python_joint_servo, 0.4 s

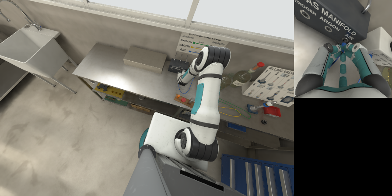R joints -9 60 104 15 -37 103, 726 68 62, 79 -3 -61, -23 -94 -24, 13, tips 0 -14 147, 14 -4 146, 8 11 147, -8 12 147, -14 -5 147. Torso joints 806. Base. Camera -1 207 908, 38 13 -92, 33 -94 0
arm.servo_j([-0.159, 1.047, 1.818, 0.267, -0.641, 1.790])
arm.gripper.move(0.013)
arm.move_thumb(0.000, -0.014, 0.147)
arm.move_index(0.014, -0.004, 0.146)
arm.move_middle(0.008, 0.011, 0.147)
arm.move_ring(-0.008, 0.012, 0.147)
arm.move_little(-0.014, -0.005, 0.147)
torso.move(0.806)
base.move(0.000, 0.000, 0.000)

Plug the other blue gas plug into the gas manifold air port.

arm.servo_j([-0.157, 1.054, 1.795, 0.269, -0.627, 1.784])
arm.gripper.move(0.010)
arm.move_thumb(0.000, -0.014, 0.146)
arm.move_index(0.014, -0.005, 0.147)
arm.move_middle(0.009, 0.011, 0.147)
arm.move_ring(-0.009, 0.000, 0.141)
arm.move_little(-0.008, 0.005, 0.143)
